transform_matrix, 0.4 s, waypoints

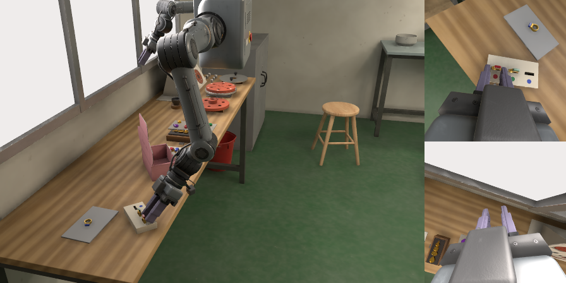R 458 -251 292, 55 10 -83, 38 -91 14, 28. L 137 662 40, 54 43 -73, 62 -79 0, 24. Base. Camera -247 1640 767, 17 -89 -42, -98 -18 -1
right matrix: 0.742 0.383 0.551 0.458 0.397 -0.912 0.099 -0.251 0.541 0.145 -0.829 0.292; gripper: 0.028
left matrix: 0.575 0.619 0.535 0.137 0.450 -0.785 0.426 0.662 0.684 -0.004 -0.730 0.040; gripper: 0.024
base: 0.000 0.000 0.000

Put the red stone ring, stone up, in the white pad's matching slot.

right matrix: 0.742 0.383 0.551 0.458 0.397 -0.912 0.099 -0.251 0.540 0.145 -0.829 0.292
left matrix: 0.639 0.569 0.518 0.146 0.389 -0.820 0.420 0.660 0.664 -0.067 -0.745 0.060; gripper: 0.032
